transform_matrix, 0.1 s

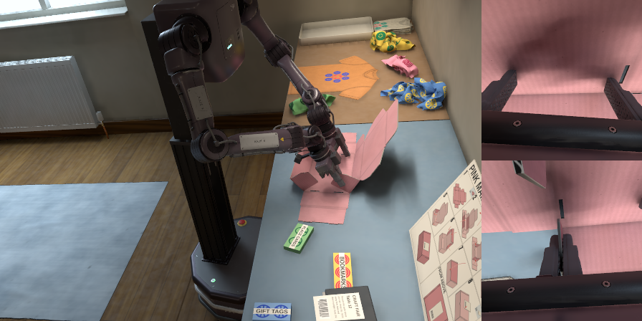R 482 -91 51, 47 3 -88, -6 100 0, 3. L 457 71 18, 39 -4 -92, 10 99 0, 109. Base. Camera 723 -1305 1022, -37 74 -56, 93 34 -16
right matrix: -0.880 -0.063 0.471 0.482 -0.057 0.998 0.028 -0.091 -0.472 -0.002 -0.882 0.051; gripper: 0.003
left matrix: -0.917 0.104 0.385 0.457 0.096 0.995 -0.039 0.071 -0.387 0.001 -0.922 0.018; gripper: 0.109
base: 0.000 0.000 0.000

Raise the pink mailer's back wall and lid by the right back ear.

right matrix: -0.925 -0.072 0.374 0.458 -0.067 0.997 0.027 -0.090 -0.375 0.000 -0.927 0.029; gripper: 0.000
left matrix: -0.921 0.092 0.380 0.458 0.091 0.996 -0.022 0.073 -0.380 0.014 -0.925 0.002; gripper: 0.110
